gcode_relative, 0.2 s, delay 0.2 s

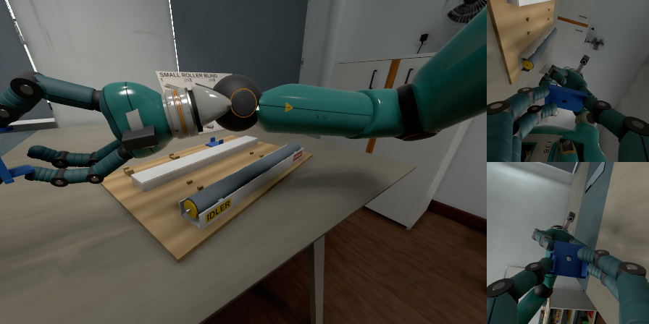R 458 -32 168, 45 88 -13, 21 -25 -94, 37, tips 0 -28 145, 12 20 145, -12 32 147. L 478 10 166, -34 -94 -1, 18 -7 98, 37, tips 0 28 145, 12 -32 147, -12 -21 145. Base. Head -45 24. Camera 165 -65 227, 65 -65 -41, -71 -71 0

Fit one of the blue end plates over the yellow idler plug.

T1 G91 G1 X0.0 Y0.0 Z0.0 A0.0 B0.0 C0.0 S39.1
T1 M100 (thumb) 0.0 -6.3 1.5
T1 M100 (index) 0.0 1.8 0.1
T1 M100 (middle) 0.0 9.7 1.5
T2 G91 G1 X0.0 Y0.0 Z0.0 A0.0 B0.0 C0.0 S23.6
T2 M100 (thumb) 0.0 5.4 2.1
T2 M100 (index) 0.0 -2.9 1.2
T2 M100 (middle) 0.0 -3.8 0.9
